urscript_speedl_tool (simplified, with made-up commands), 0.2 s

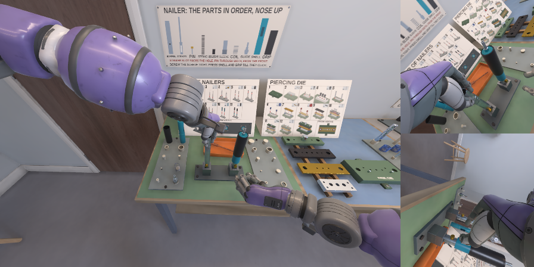R 146 410 236, -22 34 91, -97 0 -23, 12, tips 15 28 124, 15 66 125, 6 43 74, -10 40 66. L 27 317 315, -3 100 1, -49 -1 -87, 10, tips 16 -34 124, 24 -58 126, 6 -60 125, -10 -42 56. Base. Head 10 42. Camera 1296, 0 67 74, 100 0 0

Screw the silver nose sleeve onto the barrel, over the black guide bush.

right: speedl(in_tool([0.000, 0.000, 0.000, 0.00, 0.00, 0.00]), a=5)
right: rq_move(223)
right: set_thumb([0.000, 0.000, 0.000])
right: set_index([0.000, 0.000, 0.000])
right: set_middle([0.000, 0.000, 0.000])
right: set_ring([0.000, 0.000, 0.000])
left: speedl(in_tool([0.000, 0.004, 0.001, -0.01, -0.02, 1.54]), a=5)
left: rq_move(255)
left: set_thumb([0.000, 0.000, 0.000])
left: set_index([0.000, 0.000, 0.000])
left: set_middle([0.000, 0.000, 0.000])
left: set_ring([0.000, -0.006, 0.000])
set_base([0.000, 0.000, 0.00])
set_head([0.00, 0.00])
